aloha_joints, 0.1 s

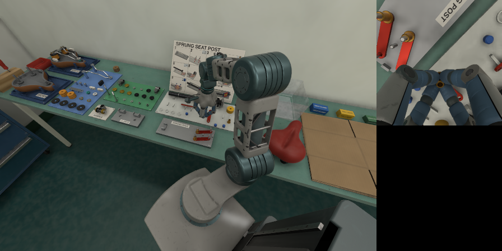R joints 99 -76 14 112 0 54 37, 360 -300 861, 1 0 -100, 50 -86 1, 7, tips 0 -13 156, 14 0 157, 0 14 157, -12 0 157. Torso joints 501. Camera -2 115 1465, 47 -39 -79, -64 -77 0
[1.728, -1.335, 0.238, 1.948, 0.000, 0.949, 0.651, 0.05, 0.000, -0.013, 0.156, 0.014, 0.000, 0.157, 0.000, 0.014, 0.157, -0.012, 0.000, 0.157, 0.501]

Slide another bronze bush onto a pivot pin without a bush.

[1.792, -1.422, 0.095, 2.091, -0.003, 0.955, 0.554, 0.00, 0.000, -0.002, 0.151, -0.004, 0.000, 0.147, 0.000, -0.003, 0.148, 0.006, 0.000, 0.147, 0.501]
